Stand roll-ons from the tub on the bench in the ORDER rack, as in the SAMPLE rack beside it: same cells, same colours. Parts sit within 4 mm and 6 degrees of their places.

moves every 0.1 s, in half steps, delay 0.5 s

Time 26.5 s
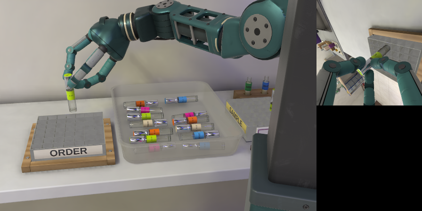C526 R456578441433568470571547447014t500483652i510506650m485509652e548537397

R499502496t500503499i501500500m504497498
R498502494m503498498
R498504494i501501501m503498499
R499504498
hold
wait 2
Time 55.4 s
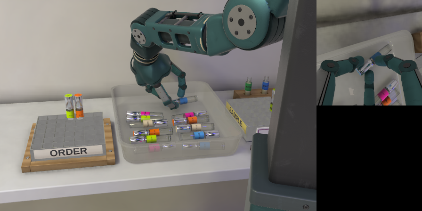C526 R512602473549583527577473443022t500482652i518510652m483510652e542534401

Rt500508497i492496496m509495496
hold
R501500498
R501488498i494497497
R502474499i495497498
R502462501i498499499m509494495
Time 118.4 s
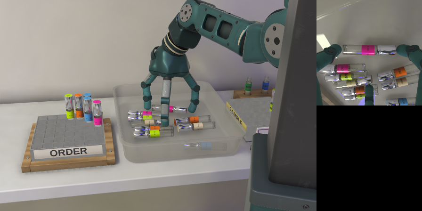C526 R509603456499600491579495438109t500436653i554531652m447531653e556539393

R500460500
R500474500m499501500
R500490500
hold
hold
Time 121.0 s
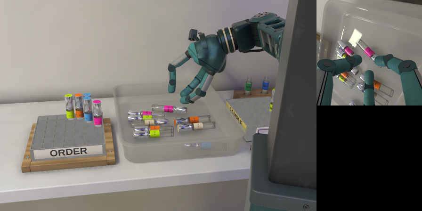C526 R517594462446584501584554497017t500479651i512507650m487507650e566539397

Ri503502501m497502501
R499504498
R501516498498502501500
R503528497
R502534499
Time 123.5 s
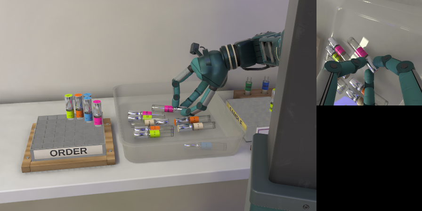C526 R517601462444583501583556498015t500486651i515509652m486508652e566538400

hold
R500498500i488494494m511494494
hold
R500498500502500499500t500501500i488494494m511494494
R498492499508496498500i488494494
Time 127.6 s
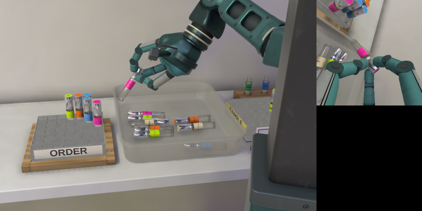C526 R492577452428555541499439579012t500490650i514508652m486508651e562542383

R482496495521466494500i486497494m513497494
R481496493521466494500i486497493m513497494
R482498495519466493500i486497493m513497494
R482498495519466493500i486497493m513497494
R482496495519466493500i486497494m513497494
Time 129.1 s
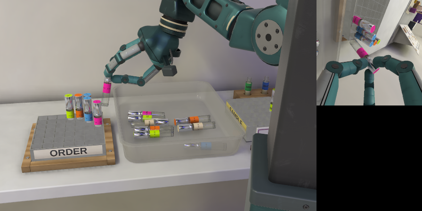C526 R477575446418557496443418505013t500488651i514508652m486508651e551538396

R489506497510476493500i486498493m513497494
R491506496507482496500i486498494m513497494
R496504499503490497500i486498494m513497494
Ri486498494m513497494
Ri485497493m514497494
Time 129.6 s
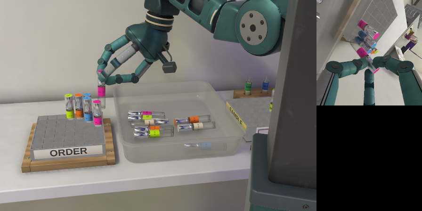C526 R473576444426565481440424476013t500488651i514508651m486508651e545535400

R501500498i485497493m514497494
Ri487498494m513498494
R497500497t500499501i488498495m512498495
R493500496i489498495m511498495
R493502498t500498500i489498495m510498495
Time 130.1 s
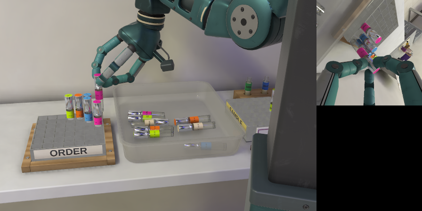C526 R472577444431568475441427466013t500488651i514508651m486508651e543534402

R498502499t500499500i490498496m510499496
R500504500i490498496m510499496
Ri490498496m509498496
Ri491498496m509499496
R500500500i491498496m509499496
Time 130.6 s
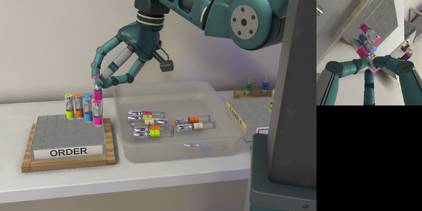C526 R471577443431568476440427466014t500488651i515508651m486508651e543534401

Ri491498496m509499496
Ri491498496m509499496
Ri491499496m509499496
R498500501i491499496m509499496
R498500499i491498496m509499497
R498500499i491498496m509499497
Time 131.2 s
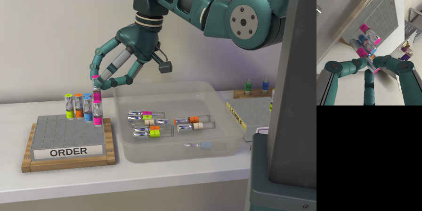C526 R471578443431568476440427466015t500487651i515508652m486508651e543534401

R500502500i491498496m509498496
R500504500i490498496m510498496
Ri490498496m509498496
R500504500i491498496m509498496
Ri491499496m509498496
Ri491498496m509498496
R502502499i491498497m509498497
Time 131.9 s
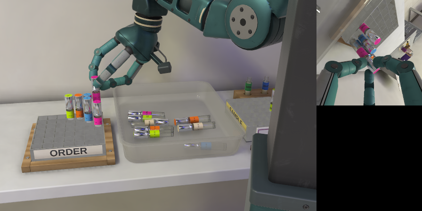C526 R470578443431568476440427466015t500487651i515508651m486508651e543534401

Ri491498497m509498497
Ri491498496m509498496
Rt500502499i494496497m506497497
R500510500i495497497m505497498
R500520500t500501500i495497498m504498499
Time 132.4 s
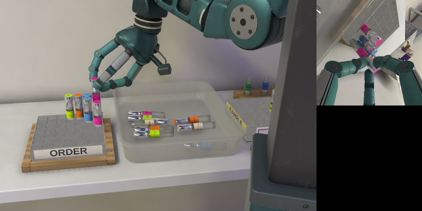C526 R470579443431568476440427466015t500487651i515508651m486508651e543534401

R500528500t500499500i496498498
R500530500m504498498
R500530500
R500524500i497498498m503498498
R500514500t500497501i499499499m501499499
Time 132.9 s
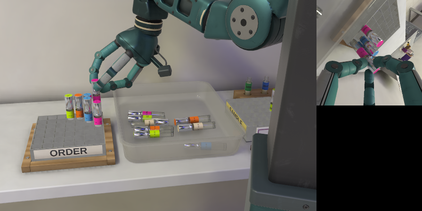C526 R470581443431568476440427466014t500488651i515509652m485508652e543534401

Rt500493501i502501500m498501500
Rt500491502i504502501m496503501
Ri504502501m495503501
hold
Rt500499500m498501500
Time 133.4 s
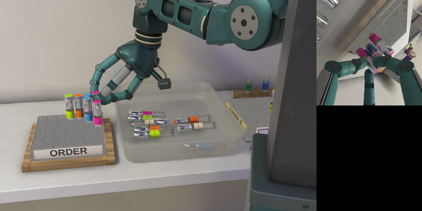C526 R470588443431568475441427466016t500486651i515509652m485509652e543534401

hold
hold
hold
R504492501
R507484504502500499500
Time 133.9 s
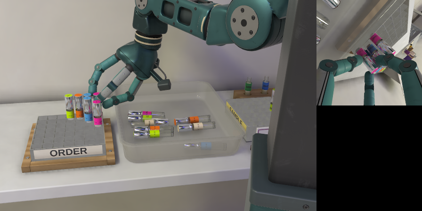C526 R470588443431568476440427466029t500477653i519511653m480512653e543534401

R512474505504496499500
R512472505507492496500
R513478502512484492500
R512488499518476489500
R516496498521472486500
R520500496521472486500t500497500i503501500m498501500
R521502494521472486500t500492500i507504500m493504500
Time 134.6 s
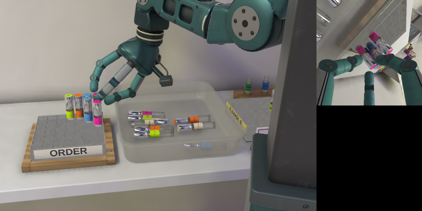C526 R472585444431568476440428465029t500477652i519511653m480512652e544534401

R523504493521472488500t500487500i512507500m489506500
R526506495523472487500t500484500i515508500m486508500
R527508494523472485500t500483500i516509500m485509500
R526508495521472486500t500483500i516509500m484509500
R525508493521472486500t500483500i516509500m484509500
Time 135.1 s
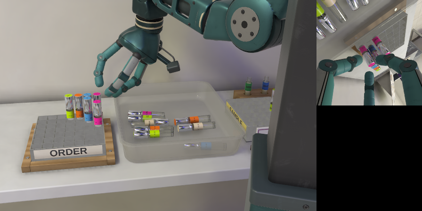C526 R477582443445579474444442441032t500475652i521512653m479512652e543535399

R527508492521472486500t500484500i515509500m485509500
R529510492521472486500
R527510494521472488500
R527512494523472487500
R525510493523472485500
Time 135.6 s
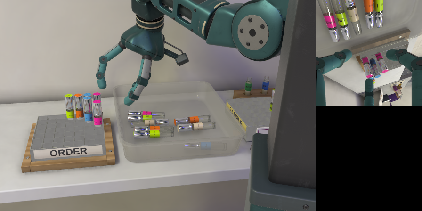C526 R483585442461590479456462419082t500450653i542525653m458524653e545537394

R525512493521472486500
R523512493521472486500
R523512493521472488500
R521512494521472488500
R519514495521474488500
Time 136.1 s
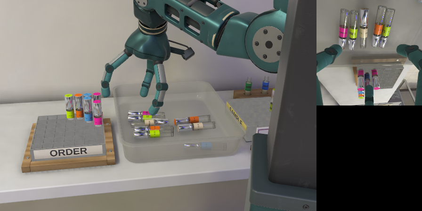C526 R490587441475596488473481406109t500437653i555532653m446531653e549539388

R515512496521474488500
R511512495520476488500
R507512496516480489500
R504510499512484492500
R502506499507490496500
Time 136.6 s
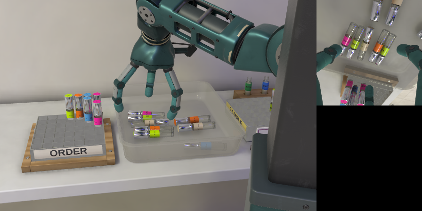C526 R497590439489599504499504400110t500437653i555532653m445532653e557541381

hold
hold
R498514501500506500500
R496530501500512500500
R496536501500510500500
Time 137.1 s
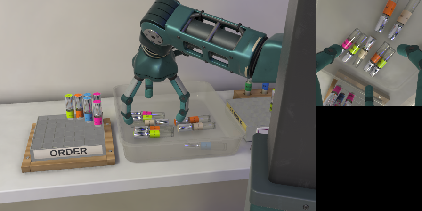C526 R499593439496598517518517403110t500437653i555532653m445532653e561542377

R498532501
R500526500
R500520500
hold
hold
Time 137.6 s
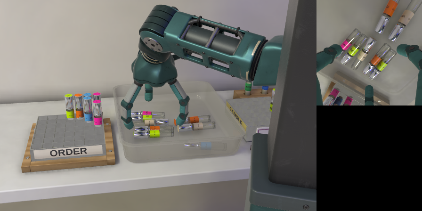C526 R499597439498598518514518403110t500437653i555532653m445532653e560542378

hold
Rt500505500i497498500m504498500
hold
hold
Rt500499500i499500500
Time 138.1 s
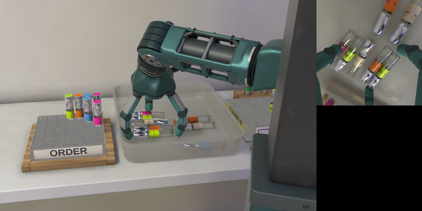C526 R499602439497598518513518402109t500437653i555532653m446531653e559542378

Rt500502500i495497500m506497500
Rt500504500i493496500m508496500
Rt500505500i493496500m508496500
Rt500504500i493496500
R502498499t500497500i499499500m499501500
R503494497
R511492495
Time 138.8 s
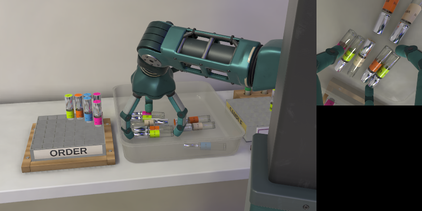C526 R499602439498598517513518402100t500442653i552530653m450529653e559542378

R520494490
R527498486
R532500482
R531500483i498499499m501499500
R525500487
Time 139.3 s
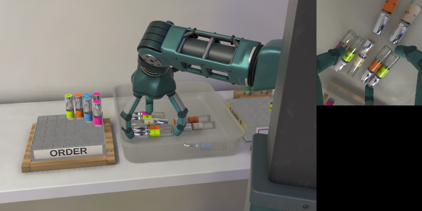C526 R499602439498598518513518402100t500443653i551530653m449530653e560542378

R516502491m502499500
R509506495
R504506499t500495500i503502501m497502500
Ri504502501
Rm497502500
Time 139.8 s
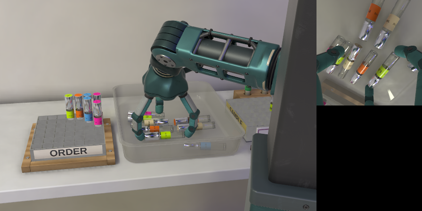C526 R506601435498598518513518402101t500442653i551529653m448530652e566542374

hold
hold
hold
R498492501
R500474500
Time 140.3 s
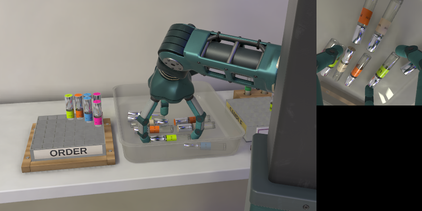C526 R508602434498598518513518402109t500437653i554531653m446531653e568542373

R500462500
R502458499
R500466500
R500482500
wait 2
R496494499496496493500t500505500i498499500m502499500
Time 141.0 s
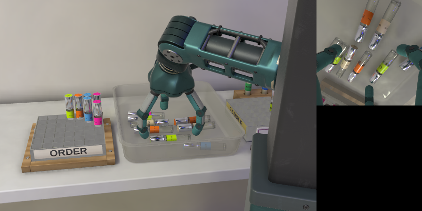C526 R508597434497598518513518402109t500437653i554531653m445532653e569542373

R493488496493490483500t500511500i493496500m507496500
R485488492491484476500t500513500i490494500m510494500
R482496488490482472500t500508500i490494500m510494500
R478500488490480472500i490494500m510494500
R475502484489478470500t500502500i490494500m510494500
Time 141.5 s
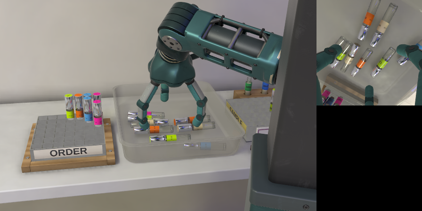C526 R508593434498598517513518402109t500437653i554531653m445532653e568542373

R474504482489478468500t500506500i490494500m510494500
R474504482489480468500t500511500i489494500m510494500
R475506484487480470500t500512500i489494500m510494500
R477506484487478470500t500513500i489494500m511494500
R479508485490480472500t500513500i489494500m511494500
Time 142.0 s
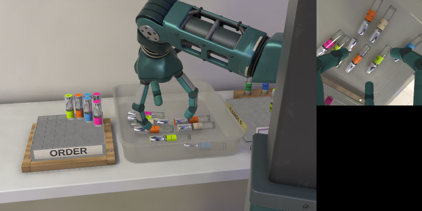C526 R505592432515598511528506404083t500450653i543525653m457525652e559542377

R484508488490482474500t500513500i495497500m510494500
R488508493491484477500t500506500i494497500m505497500
R493508496493488481500t500506500m503498500
R498506499495492491500t500506498i492495497m507496497
Rt500503500i499499500m501499500
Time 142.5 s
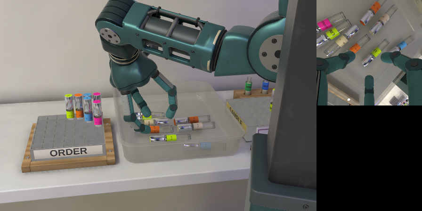C526 R499593427543590507547484413045t500467653i525515653m474515653e543538383

R502500499500500500500t500501500i501500500
hold
hold
hold
R511512501
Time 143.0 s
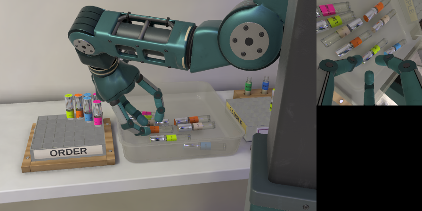C526 R497594425555583507552472420022t500480652i516509652m484509651e537536384

R521524502
R525534501
R515534502
R506530500
R502522499
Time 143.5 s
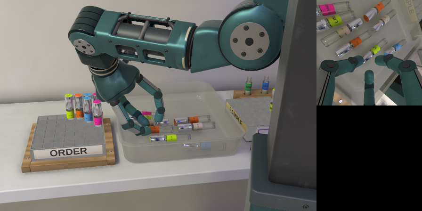C526 R497594425556583507552472419025t500479653i518510652m482510653e536536385

hold
R499506498
Rt500503501i496497500m504498500
hold
Rt500499501i495497500m499500500
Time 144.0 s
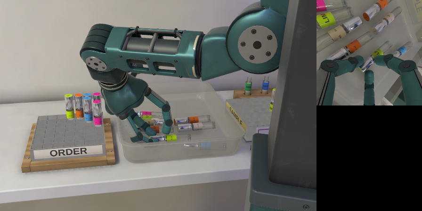C526 R501602426556583507552472419025t500480652i518510652m482510653e539537384

Rt500501499i497498498m503498498
Rt500505497i492496495m507496496
R502506499t500505498i492496496
R502498499
R502486499
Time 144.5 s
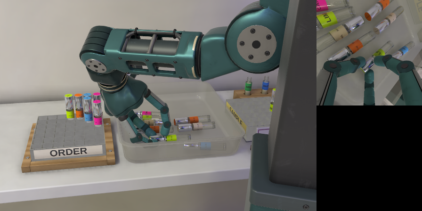C526 R501602426556583508552473419019t500483653i516509653m484509653e539537384

R502472499
R500462500t500506498i498499499m507496497
R502460499t500505498i499499499m506496497
R500460500500502500500t500504498i501500500m505497498
R500470500
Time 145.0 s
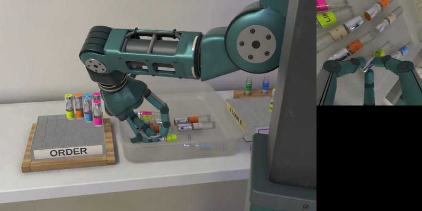C526 R501602426556583507552472419016t500483652i513508651m485509652e539537384

R498484501
hold
hold
hold
R498474499502502506500
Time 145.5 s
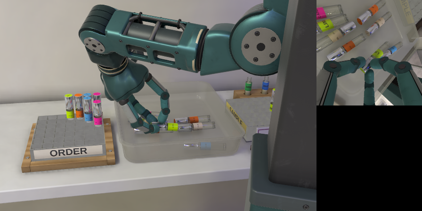C526 R501593426555583507552472419014t500483652i510506649m485509652e540537384

R496448499503506512500
R490436501508510521500
R485444500510514526500t500505498i499499500m506496497
R477456500511516530500t500504499i500500501m505497498
R469464501511518530500
R465474500511518532500
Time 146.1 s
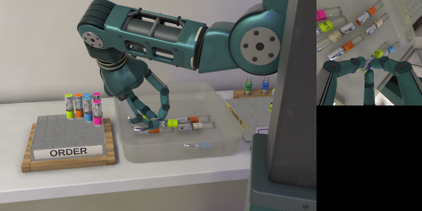C526 R501590426555584507551473419014t500483652i510506650m485509652e540538384

R463480500511518532500t500504498
R463484500513518532500
R462486498513516532500
R463490496512516534500
R463492496512516534500
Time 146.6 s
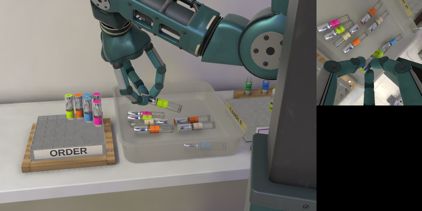C526 R495577426532594509544493410014t500483652i510506650m485509652e544539382

R463494496511518532500
R465496495511518532500
R467496495512518534500
R469498492512516534500
R473498491511516532500
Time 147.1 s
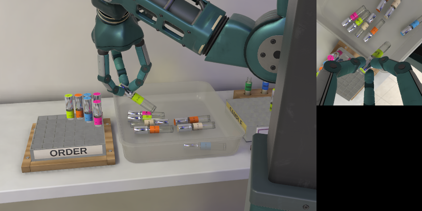C526 R485573426509598516531512406014t500484652i510506651m485509652e545539380

R473500493511516532500
R474502495514518534500
R472504496514518534500
R470506498512518534500
R470508502512516534500
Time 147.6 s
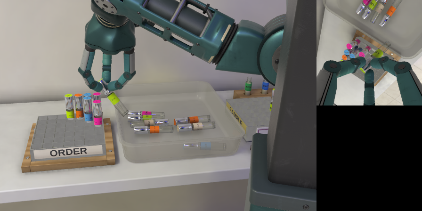C526 R475572425483595526510528405014t500484652i510506651m485509652e549540378

R466512512511516532500
R462516519511516532500
R459518524508514529500
R466520526506512521500
R474514524504508515500
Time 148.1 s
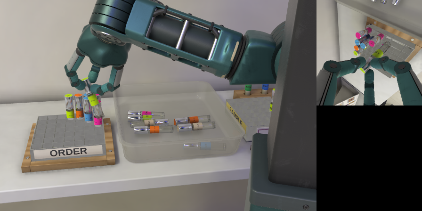C526 R468572424462583541485538409014t500484652i510506651m485509652e552541376

R482510518503504510500
R492504509501502504500
hold
hold
hold
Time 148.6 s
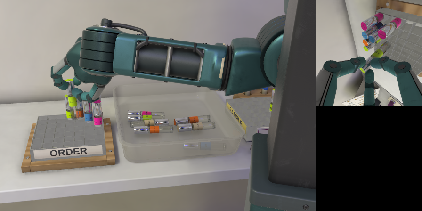C526 R458576430449567554463539416014t500484652i510506651m485509652e546540376

R501502502
R501504504t500503499
R501504504i501501500
R501504502m504497498
hold
hold
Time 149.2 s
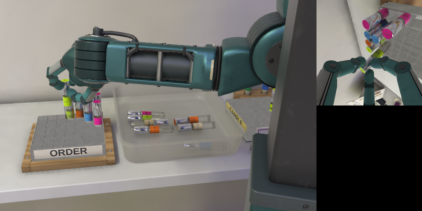C526 R456577432448565555461539417014t500484652i510506651m485509652e544539376

hold
R499498498502502501500
R499498498505502503500
R499500498505502503500
R500502500
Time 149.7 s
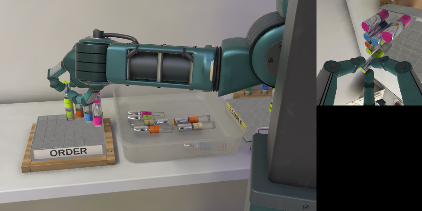C526 R456578432448565555461539417015t500483652i511507651m485509652e544539377

hold
hold
hold
R499500502
R499502502
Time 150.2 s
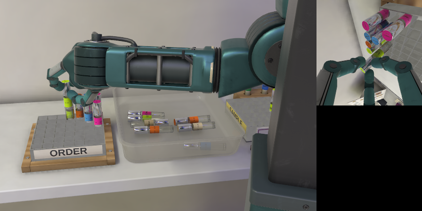C526 R456578432448563558459541418015t500483652i511507651m485509652e544539376

R500504500
hold
R502504499
R500504500
R500504500
R500502500
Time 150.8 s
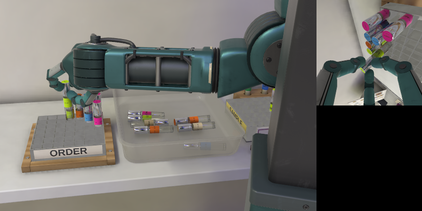C526 R456579432448563558459541418015t500483652i511507651m485509652e544539376

hold
hold
hold
R500510500
R500520500
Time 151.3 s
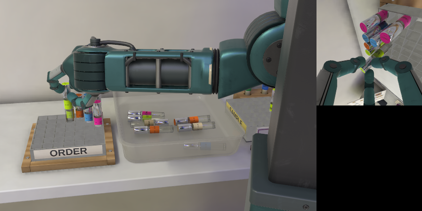C526 R456580432448563558459541418015t500483652i511507651m485509652e543539376

R500526500
R500522500t500502499m502498499
R500514500t500501500m501499500
Rt500499500m499500500
Rt500499500i501501500m499501500
Rt500498500i502501500m498501500
